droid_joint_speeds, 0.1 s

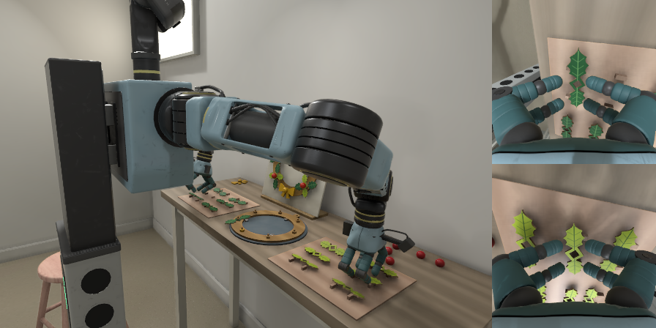R joints 90 85 -113 111 -99 68 17, 384 -400 3, 0 0 -100, -98 -19 0, 25, tips 19 -21 109, 19 21 109, -19 21 109, -19 -21 109. L joints 84 77 -107 122 -91 83 49, 312 303 20, -28 0 -96, 96 7 -28, 27, tips 19 22 109, 19 -21 109, -19 -22 109, -19 21 109. Torso joints 687. Base. Camera -178 -749 397, 56 80 -22, 82 -57 1

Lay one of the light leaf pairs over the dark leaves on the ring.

[0.00, 0.00, 0.00, 0.00, 0.00, 0.00, 0.00, 0.77, 0.000, 0.000, 0.000, 0.000, 0.000, 0.000, 0.000, 0.000, 0.000, 0.000, 0.000, 0.000, 0.00, 0.00, 0.00, 0.00, 0.00, 0.00, 0.00, 0.76, 0.000, 0.000, 0.000, 0.000, 0.000, 0.000, 0.000, 0.000, 0.000, 0.000, 0.000, 0.000, 0.000, 0.000, 0.000, 0.00]
